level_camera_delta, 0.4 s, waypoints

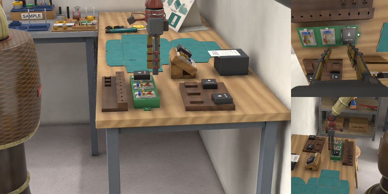R 27 514 1629, 0 100 0, -8 0 100, 59. Base. Camera 603, 0 36 93, 100 1 0

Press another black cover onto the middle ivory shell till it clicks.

R614505412500498500500 B500500500
